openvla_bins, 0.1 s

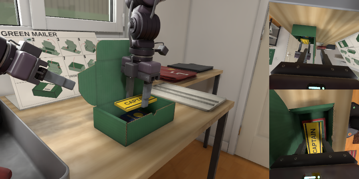R 7 29 555, -9 94 34, 71 30 -64, 53. L -169 -18 439, 57 32 76, -73 -23 65, 45. Base. Camera 276, 4 -95 -30

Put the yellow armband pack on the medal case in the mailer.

128 135 131 127 128 127 105 128 128 128 128 128 128 103 128 128 128
